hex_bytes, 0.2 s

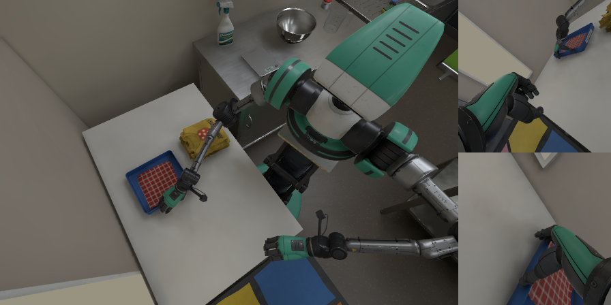R -201 1063 243, -13 98 12, -69 0 -73, 96, tips 15 -12 123, 21 104 125, 4 106 125, -13 107 121, -28 104 102. L 205 874 43, -35 93 -10, 93 34 -9, 27, tips 15 -25 124, 21 -68 126, 4 -68 125, -13 -69 122, -28 -70 109. Base. Camera 1916, 5 90 43, 100 -5 0

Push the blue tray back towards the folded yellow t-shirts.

75D7D981E800800800000800800800800800800800800800800800800800800800800800800800800800B70800800800800800800800800800800800800800800800800800800
